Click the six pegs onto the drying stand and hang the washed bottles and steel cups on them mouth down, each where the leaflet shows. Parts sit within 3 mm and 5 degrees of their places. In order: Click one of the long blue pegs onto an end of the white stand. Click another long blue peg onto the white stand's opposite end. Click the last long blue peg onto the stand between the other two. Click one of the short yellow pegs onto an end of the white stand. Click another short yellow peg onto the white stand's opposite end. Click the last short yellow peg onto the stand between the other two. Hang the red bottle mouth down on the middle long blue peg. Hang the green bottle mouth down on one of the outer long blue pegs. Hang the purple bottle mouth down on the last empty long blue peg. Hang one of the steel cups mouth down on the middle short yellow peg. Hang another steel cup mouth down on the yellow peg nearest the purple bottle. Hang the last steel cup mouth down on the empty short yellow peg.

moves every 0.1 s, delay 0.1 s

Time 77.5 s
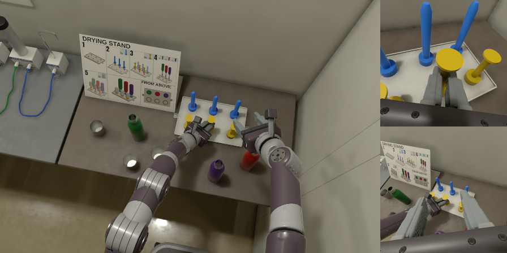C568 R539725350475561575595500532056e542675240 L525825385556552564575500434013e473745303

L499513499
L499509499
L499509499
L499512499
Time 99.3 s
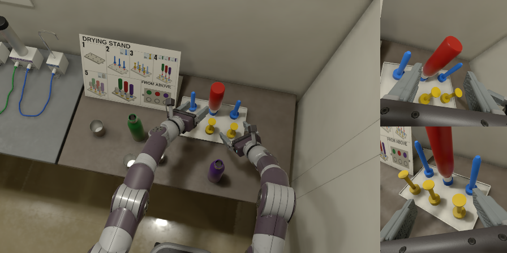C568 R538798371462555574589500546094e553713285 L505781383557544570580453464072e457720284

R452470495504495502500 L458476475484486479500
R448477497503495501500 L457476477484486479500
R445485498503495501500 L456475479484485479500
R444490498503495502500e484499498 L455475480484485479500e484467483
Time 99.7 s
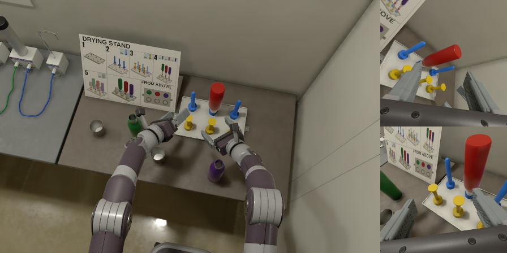C568 R517789369456551574586499552094e542707282 L487771373555543572566425494072e449707274

R444494498503495502500 L456474481484485479500
R444497499502495501500 L456474482484485479500
R444500499502495501500 L455474482485485479500
R444501499502495502500 L456474482485486480500
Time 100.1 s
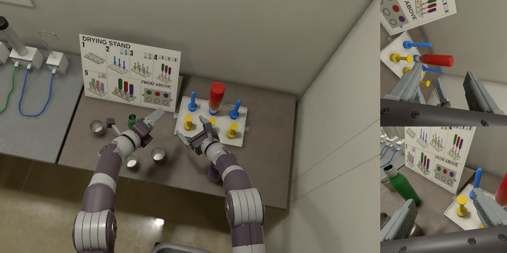C568 R490788369449547572581499558094e530709282 L466759365552543574534410528072e443695266

R444502499502496502500 L460475483486487481500
R445502499502496501500 L465478486487488483500
R445502498501495501500 L472481489489490486500
R447503499501495501500 L480485492492492490500
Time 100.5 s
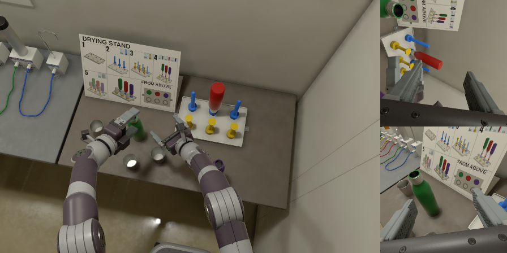C568 R466789369444545569577499564094e518714283 L452751360549544575508412546072e440688260

R454507503501496502500 L489491495496496495500
R463513506501496501500
R476516509501497501500
R486515509501498501500 L502499499500500500500
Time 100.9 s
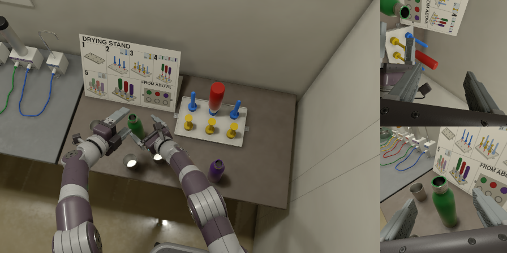C568 R451795372440544567574500567094e509723286 L450749359549544575505413549072e439687259

R495508506
R500502501
R502499499500500500500
hold
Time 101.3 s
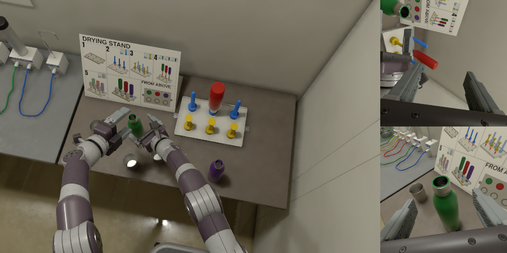C568 R450796373439544566574500568094e509727287 L450749359549544575504413549072e439687259

hold
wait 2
L502499499
R502498499 L503498500
hold
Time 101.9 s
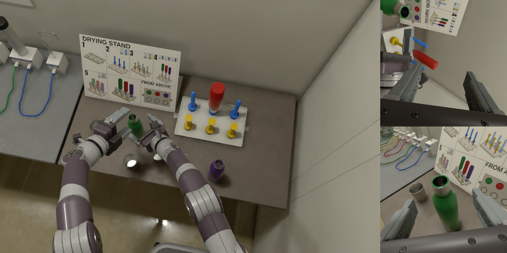C568 R450796373439544566574500568094e509727287 L451749359549544575504413549072e440687259

hold
hold
R496506504
R491514509
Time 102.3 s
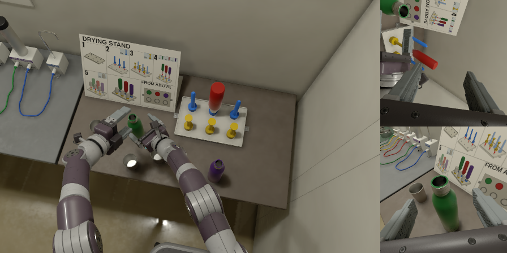C568 R450797374439544566574500568094e508728288 L451749359549544575504413549072e440687259

R487522513
R484525515
R484526515
R486523513
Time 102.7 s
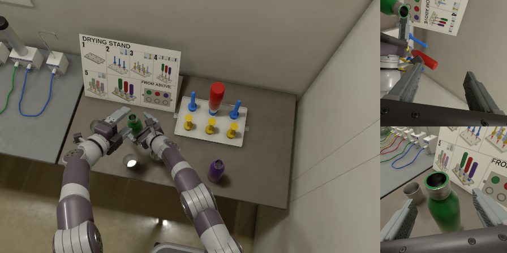C568 R443807381439544566573500568094e505743291 L451749360549544575504413549072e440687259

R489519510
R492514508
R496507504
hold
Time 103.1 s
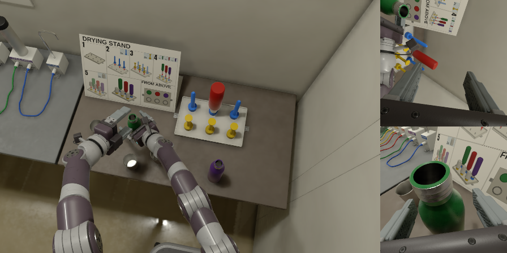C568 R439813385439544566574500568094e503756292 L451749359549544575504413549072e440687259

hold
hold
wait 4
R500498498500500500460 L501499498500500500512
hold
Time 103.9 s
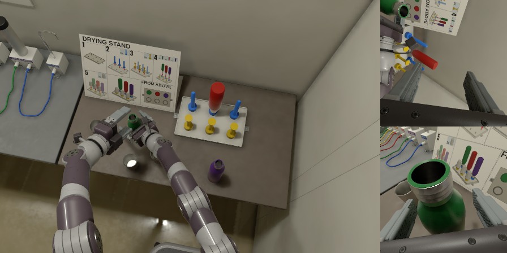C568 R439813385439544566574500568094e503756292 L451749359549544575504413549072e440687259

R501499498 L501499499
hold
hold
hold
R502492498
